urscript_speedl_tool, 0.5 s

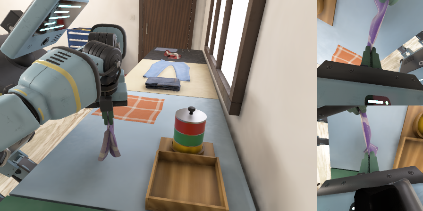R -134 309 561, -4 95 30, 98 -3 21, 3. L -155 302 666, -1 98 22, -98 4 -22, 3. Base. Camera 498, 2 41 91, 100 -5 0

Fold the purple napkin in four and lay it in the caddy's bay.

speedl(in_tool([-0.002, -0.004, 0.000, -0.01, 0.01, 0.03]), a=5) # right
rq_move(247) # right
speedl(in_tool([0.002, 0.001, -0.001, 0.01, -0.01, 0.04]), a=5) # left
rq_move(247) # left
set_base([0.000, 0.000, 0.000])
